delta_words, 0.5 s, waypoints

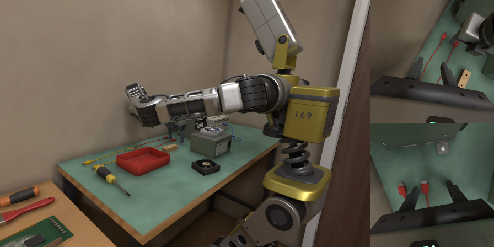R -33 347 1074, 8 99 13, 83 1 -55, 69. L -177 260 1015, 21 84 50, 93 0 -38, 44. Base. Camera 1184, 1 23 97, 100 -5 0

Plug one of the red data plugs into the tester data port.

R down 5 tipaway 0 close 40 L right 0 B500500500
